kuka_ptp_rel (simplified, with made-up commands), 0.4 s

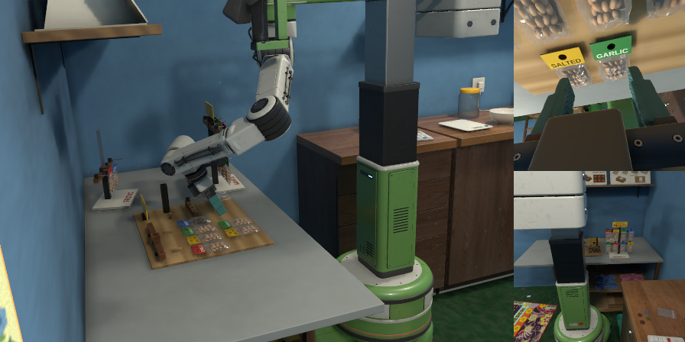R joints -71 70 119 105 -80 -88 -41, 574 74 890, -44 -2 -90, 1 -100 2, 64. Torso joints 548. Base. Camera 899 1550 1459, -29 -91 -29, -95 31 -6

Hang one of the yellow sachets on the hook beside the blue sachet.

PTP_REL {A1 -2.24, A2 -0.97, A3 3.75, A4 -7.90, A5 -1.49, A6 -1.95, A7 7.56}
